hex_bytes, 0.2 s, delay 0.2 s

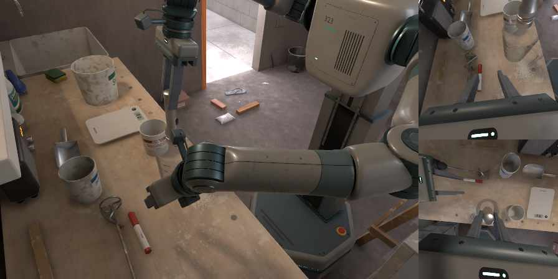R -98 401 611, -17 98 -10, -50 0 87, 29. L -112 561 435, -43 81 39, 78 11 62, 55. Camera 1584, 1 65 76, 100 -1 0

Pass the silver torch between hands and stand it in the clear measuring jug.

7D481892C800800800FFF75276B8697FD76C856A7C
